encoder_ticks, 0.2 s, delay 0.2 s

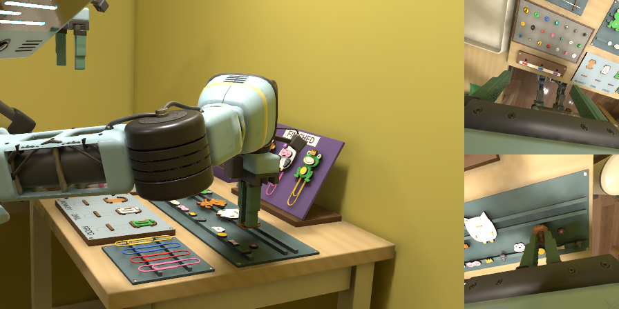R joints 144 55 -96 95 -80 96 -134, 555 -336 33, 1 0 -100, -10 -99 0, 13. L joints 168 38 -84 96 128 -115 68, 425 192 264, 0 0 -100, 0 -100 0, 110. Torso joints 237. Base. Camera -38 -1115 346, 57 80 -20, 82 -57 5
3686,2676,952,3129,1134,3141,520,13,3957,2485,1091,3143,3506,740,2826,110,237,0,0,2048

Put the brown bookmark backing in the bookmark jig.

3702,2609,958,3251,1176,3118,709,9,3958,2485,1092,3142,3506,739,2826,110,236,0,0,2048
